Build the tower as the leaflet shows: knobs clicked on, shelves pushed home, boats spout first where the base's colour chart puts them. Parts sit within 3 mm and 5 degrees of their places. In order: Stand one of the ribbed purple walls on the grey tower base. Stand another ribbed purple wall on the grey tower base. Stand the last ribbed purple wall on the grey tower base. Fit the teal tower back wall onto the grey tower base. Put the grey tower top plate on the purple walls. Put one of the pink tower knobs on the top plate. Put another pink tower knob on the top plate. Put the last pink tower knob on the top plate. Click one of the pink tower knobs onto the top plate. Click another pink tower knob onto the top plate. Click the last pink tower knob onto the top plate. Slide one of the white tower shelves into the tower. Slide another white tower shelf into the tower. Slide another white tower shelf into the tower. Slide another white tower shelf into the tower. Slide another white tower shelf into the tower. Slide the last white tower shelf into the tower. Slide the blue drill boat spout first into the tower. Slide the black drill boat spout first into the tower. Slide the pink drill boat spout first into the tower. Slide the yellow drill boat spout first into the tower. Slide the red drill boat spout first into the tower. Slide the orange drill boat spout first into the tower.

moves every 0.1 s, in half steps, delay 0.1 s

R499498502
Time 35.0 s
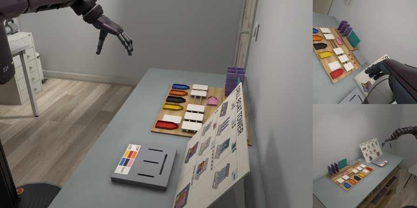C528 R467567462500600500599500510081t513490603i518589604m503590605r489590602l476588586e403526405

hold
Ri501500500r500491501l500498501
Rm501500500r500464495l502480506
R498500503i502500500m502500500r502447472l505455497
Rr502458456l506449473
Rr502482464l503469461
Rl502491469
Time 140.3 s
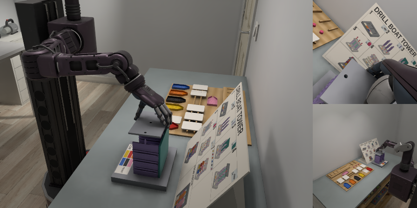C528 R499611427499600492597499474081t513486602i517591603m504588605r490589602l476583588e411573449

R499508502
R499508502
R500506504
R500502507e500494500
R500500507
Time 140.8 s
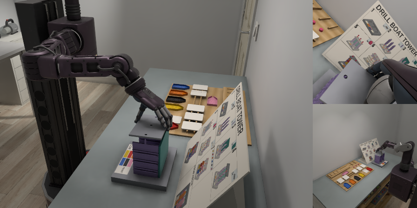C528 R499613427499600491597499474081t512486602i518591603m504588605r489589602l476583588e411574449

R500500507
R500506504
R499506502
R500504500
R499502497
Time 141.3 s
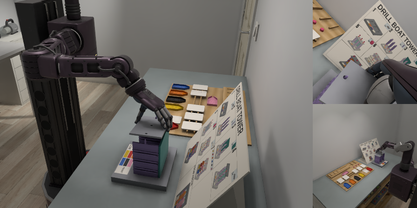C528 R499614428499600491597499474081t512486602i518591604m504588605r489589602l476584588e411573449

R498504496503500499500
R498506499507500500500t500515504i499495502r501497501
R501498503500500500500
hold
R501500503497500501500
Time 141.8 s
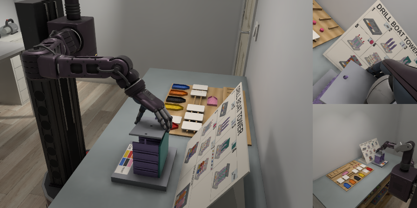C528 R499614427499600492597499474081t512487602i518591603m504588605r490589602l477584588e411573449

hold
hold
hold
R501490503
R501478503
R501472503
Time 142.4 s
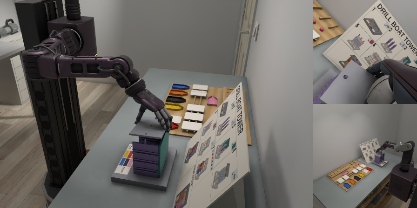C528 R499613427499600491597499474081t512487602i518591603m504588605r490589602l477584588e411573449

R499474502
hold
R501492503
hold
hold
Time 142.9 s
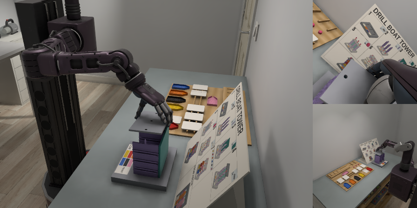C528 R499609427499600492597499474081t512487602i518591603m504588605r490590602l477584588e412572449

hold
R499502502505500499500
R497506501511500497500
R497510501514500497500
R497510501514500497500
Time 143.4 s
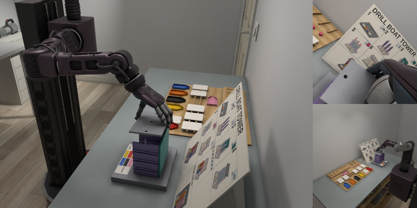C528 R499610427500600497597499474081t512487602i518591603m504588605r490590602l477584588e412572449

R497510501511500497500
R497508501511500497500
R497510501
R499510502
R501510503
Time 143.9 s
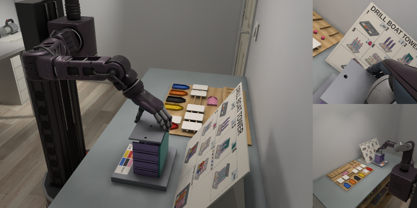C528 R499613427502600506597500474081t512487602i518591603m504588605r490590602l476584588e411573449

R501510503i500493502
R498512503
R498512503
R499508502
hold
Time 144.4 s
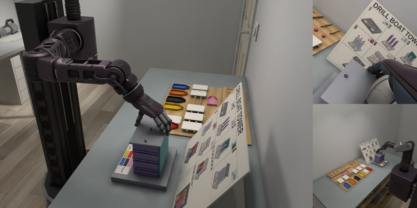C528 R499616427502600506597500474081t512487602i518591603m504588605r490590602l476584588e411574449

hold
Rt500511503i500495502r500497501
Rt500504501i500498501m500499500r500499500
Rt500499499i500500499m500501500r500501500l500501500
Rt500497498i500502498m500503499r500503499l500502499
Rt500495497i500505497m500505498r500505497l500504498
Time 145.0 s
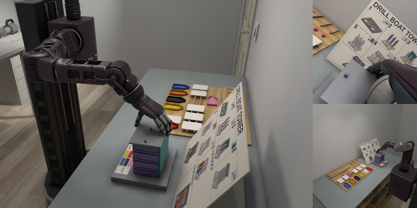C528 R499616427502600506597500474081t513486602i518591603m504589605r490591602l477583588e411575449

Rt500494497i500507496m500508496r500507496l500512492
Rt500497498i500504498
hold
Rt500501500
R499486502
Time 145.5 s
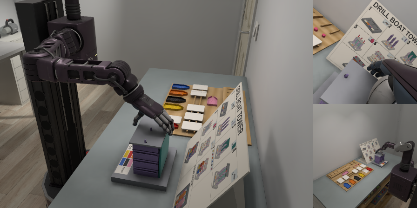C528 R499616427502600506597500474081t513481598i518597599m503597601r489598598l477595580e411575449

R499472502
R500466504
R500472504
R501482503
hold
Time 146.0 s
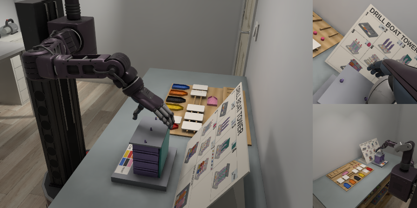C528 R499610427502600505597500474081t513481599i518597599m503598601r489598598l477596580e411573449

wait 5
R500500504
hold
hold
hold
hold
Rt500501502i500498502m500499501r500494502l500499501
Rt500504503i501495503m501497502r500470502l501484508
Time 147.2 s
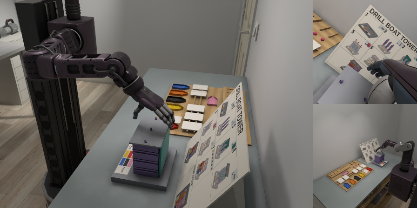C528 R499610427502600505597500474081t513481599i518597600m503598601r489598598l477596580e412573449

Rt500507503i502493504m501494503r501446485l503455506
Rt500507503i502494503m502493503r502448463l505442483
Ri501496502r502469460l504458463
Rr501491475l502483468
Rr501498490l500499484
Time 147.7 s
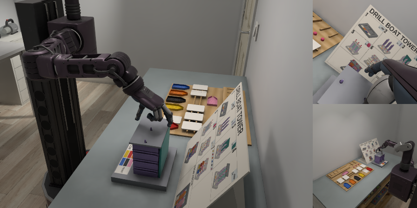C528 R499610427502600505597500474081t512489603i520590604m505590605r491534562l482533560e412573449

Rr500500495l501500495
R507496511t500511501i500490501m500488500l501500497
R524494529t500512501i500488501m500487500r500500499
R538492545t500514500i500488500m500487500l500500499
R541494548t500512500i500489500m500488501e529482506
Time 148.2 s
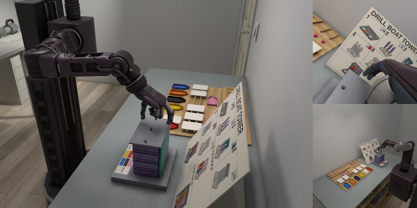C528 R502610431502600506597500474066t513500604i520578605m506578605r492534555l482533550e413573449

R541496548t500513500i500488500m500488500e534484506
R543502549497500501500t500514500i500488500m500488500
R547510557t500502500i500499500m500498500
R555518564t500505500i500499500m500498500r500500499l500500499
R553518563498498499500t500503500i500495500m500496500r499500500l501500500
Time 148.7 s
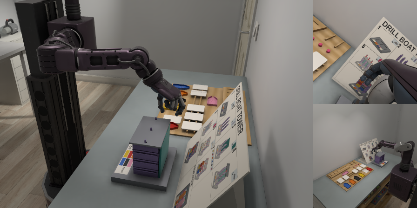C528 R514611444501600504597500474038t513514604i520566606m506565605r492534556l482533550e422570451

R541516551i500495500r499500500l501500500
R537516543t501500500i500499500m500499500r500500501l500500501
R543520549t500505499i500498499m500498499r501500499l500500499
R547522554t500501500i500498500m500499500r501500500l500501500e552492522
R543520549497498501500t500503500i500497500m500498500l500500499e548494522
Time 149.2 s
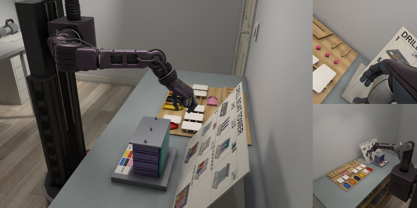C528 R526616458501600504597500475028t513520604i520561605m506560605r492534555l482533550e434569455

R538516545t500506499i500496500m500496500r500500498l500500498
R544520548t500499500i501500500m499500500r499500500l500500501
R554526557498500499500i500501500m500501500l500500501
R565532570497500501500i500502500r500500501
R567536574
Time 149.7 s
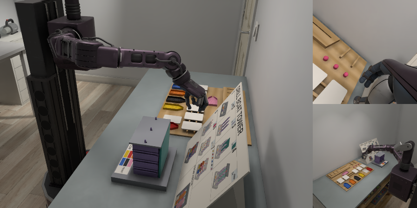C528 R538622471501600502597500476026t513520604i520559605m505559605r491534555l482533550e447570462

R562536568498498499500
R551532555498498499500e555516552
R539526543
R536526541498500499500
R542536547
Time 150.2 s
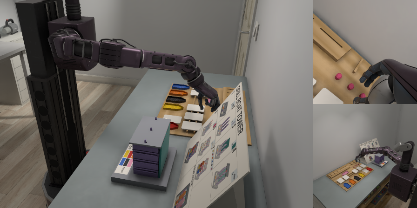C528 R552631485500600501597500477028t513519604i520560605m505559605r492534555l482533550e463574476

R545542549497500501500
R539538543
R526524530498500499500
R509510515
hold
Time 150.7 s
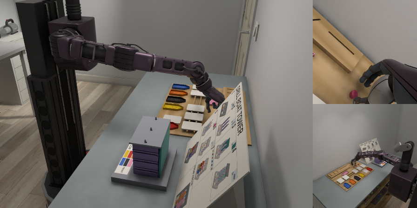C528 R562640495500600500597500477028t513519604i520560605m505559605r492534555l482533550e473582491

hold
hold
hold
R498498499
hold
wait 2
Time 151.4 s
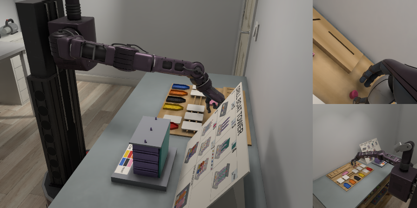C528 R562640495500600500597500477028t513519604i520560605m505559605r492534555l482533550e473583491

R498512503
R498526503
R499530502500498500500
R497524501
R499514502
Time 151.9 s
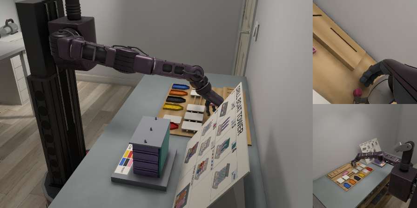C528 R562644495500600500597500477028t513519604i520560605m505559605r492534555l482533550e473585492

R498504503
hold
Rt500505500i500495500m500495500
hold
Ri500495500m500495500
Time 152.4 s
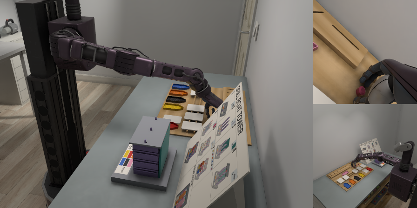C528 R562646495500600500597500478026t513520604i520559605m505558605r492534555l482533550e473587492

Rt500504500i500495500m500495500
Ri500495500m500495500
Rt500503500i500495500m500495500
Rt500504500i500495500m500495500
Rt500499500i500495500m499500500
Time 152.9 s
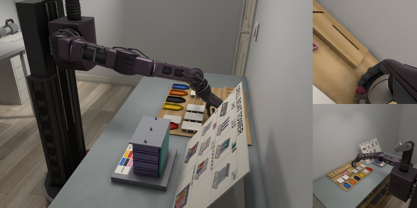C528 R562646495500600500597500478012t513526604i520550605m506550605r492534555l482533550e473587492

Rt500501500i500499500m500499500
Rt500506498i499498499m500497498
Rt501508498m500496498r500500498l501500498
Rt500506499
Rt500506499i499497499r500500497
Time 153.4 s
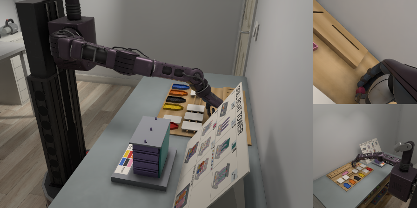C528 R562646495500600500597500478010t513526604i520548606m505549605r492534555l482533549e473587492

Rl500500498
Rr500500498
Rr500500498l500500498
hold
R497496501
